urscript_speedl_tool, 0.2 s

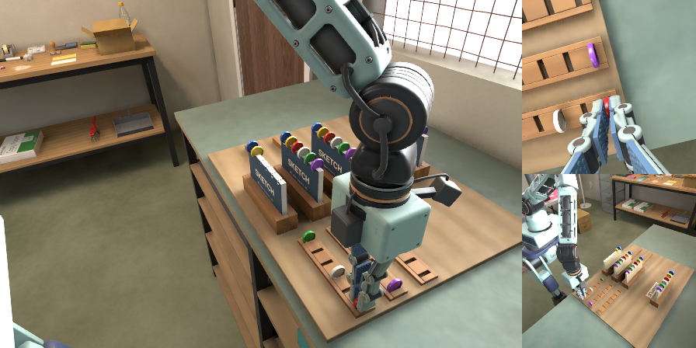R 114 414 296, 0 100 0, 41 0 -91, 4. Base. Camera 457, -4 56 83, 100 7 0

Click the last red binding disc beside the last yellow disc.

speedl(in_tool([0.000, 0.000, 0.000, 0.00, 0.00, 0.00]), a=5)
rq_move(255)
set_base([0.000, 0.000, 0.00])
